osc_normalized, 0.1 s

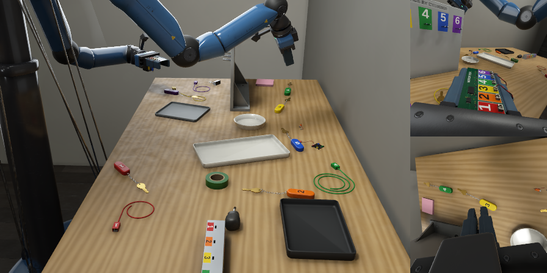R 667 -431 208, 48 5 -87, -55 -76 -35, 8. L 480 40 142, 0 -100 0, -100 0 0, 37. Base. Camera -595 -1314 617, 63 65 -42, 72 -70 -1

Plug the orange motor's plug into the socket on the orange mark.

[-0.112, -0.100, -0.103, -0.025, 0.068, -0.078, 0.81, 0.000, 0.000, 0.000, 0.000, 0.000, 0.000, 0.45, 0.000, 0.000, 0.000]
